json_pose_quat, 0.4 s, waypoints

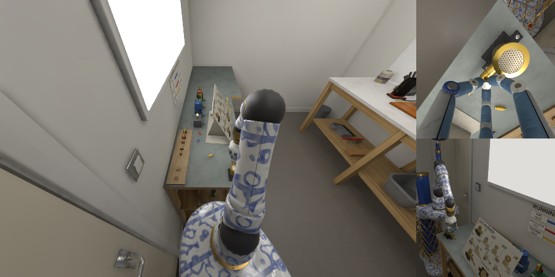R 399 -233 86, -1 0 -100, 23 97 0, 12, tips 0 -13 145, 14 5 146, -11 8 146. Base. Camera 14 117 759, 64 -29 -71, -42 -91 0
{"arm": {"position": [0.399, -0.233, 0.086], "rotation": [0.007, -0.118, -0.993, -0.001], "gripper": 0.012, "thumb": [0.000, -0.013, 0.145], "index": [0.014, 0.005, 0.146], "middle": [-0.011, 0.008, 0.146]}, "base": [0.000, 0.000, 0.000]}

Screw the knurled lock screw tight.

{"arm": {"position": [0.398, -0.232, 0.087], "rotation": [0.008, -0.534, -0.845, 0.003], "gripper": 0.001, "thumb": [0.000, 0.000, 0.138], "index": [-0.006, -0.004, 0.134], "middle": [0.006, -0.004, 0.134]}}
